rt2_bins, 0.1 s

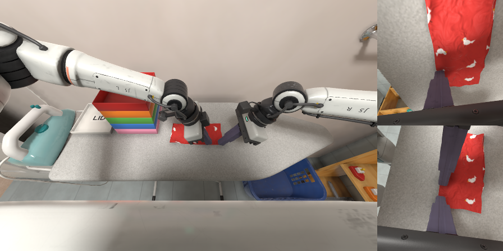R 375 -132 897, 0 42 -91, 100 0 0, 0. L 376 -77 900, 0 -43 -90, 100 0 0, 0. Base. Head 0 55. Camera 142 0 1342, 58 0 -82, 0 -100 0

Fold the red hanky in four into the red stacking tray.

0 128 128 128 128 128 128 254 128 130 128 128 128 128 255 128 128 128 128 128
